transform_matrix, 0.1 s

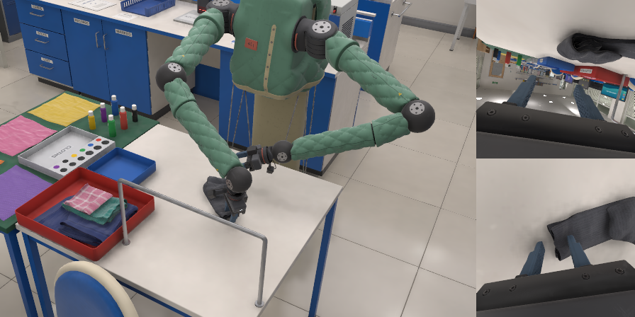R 782 229 24, -18 -23 -96, -59 -76 29, 42. L 593 124 104, 34 -87 -36, 93 37 -1, 69. Base. Camera 2056 918 1242, -74 -39 -56, -49 87 4
right matrix: 0.790 -0.585 -0.182 0.782 -0.613 -0.755 -0.232 0.229 -0.001 0.295 -0.956 0.024; gripper: 0.042
left matrix: -0.141 0.928 0.344 0.593 0.330 0.372 -0.868 0.124 -0.934 -0.009 -0.358 0.104; gripper: 0.069
base: 0.000 0.000 0.000

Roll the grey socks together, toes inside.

right matrix: 0.790 -0.585 -0.182 0.780 -0.613 -0.756 -0.232 0.227 -0.001 0.295 -0.956 0.022; gripper: 0.032
left matrix: -0.141 0.928 0.344 0.593 0.330 0.372 -0.868 0.125 -0.933 -0.008 -0.358 0.104
